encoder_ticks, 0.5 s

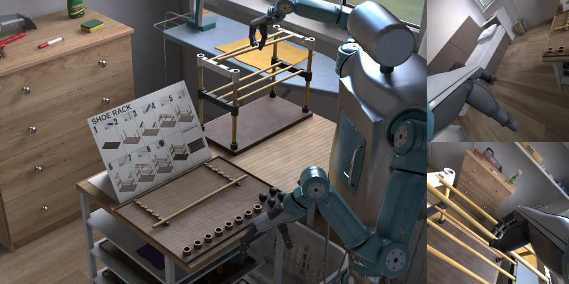R joints 96 122 -78 104 71 -73 42, 236 -695 342, 6 3 -100, 53 -85 0, 7, tips 14 35 124, 24 56 126, 6 57 125. L joints 22 28 3 128 28 -106 15, 444 311 234, 0 0 -100, -100 0 0, 96, tips 15 12 123, 21 -106 124, 4 -106 125. Torso joints 389. Base. Camera 811 1601 1362, -15 -84 -52, -98 17 0
3140,3439,1158,3234,2856,1222,2525,7,14,35,124,24,56,126,6,57,125,2301,2364,2084,3499,2372,842,2217,96,15,12,123,21,-106,124,4,-106,125,389,0,0,2048

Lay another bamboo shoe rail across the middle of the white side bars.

3128,3437,1137,3247,2830,1234,2545,0,16,50,119,22,47,122,6,51,122,2301,2364,2084,3499,2372,842,2217,96,15,12,123,21,-106,124,4,-106,125,389,0,0,2048
